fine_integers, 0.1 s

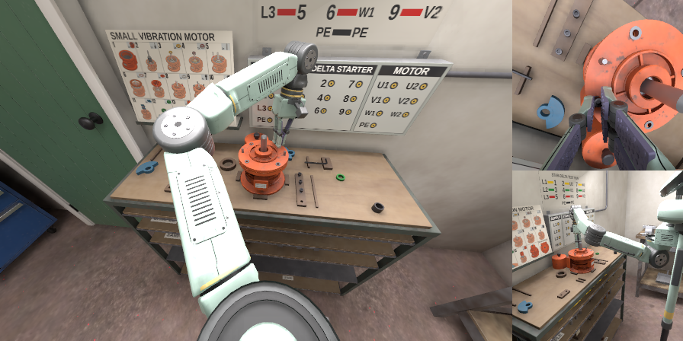R 753 8 160, -11 11 -99, -51 85 16, 9. Base. Head 9 43. Camera 238 13 494, 72 11 -68, 15 -99 0
75267,758,16026,8194,-29431,-2153,854,0,0,0,1527,7541

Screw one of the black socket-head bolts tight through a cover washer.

75280,769,16122,7433,-29546,-2163,1876,1,6,1,1521,7540
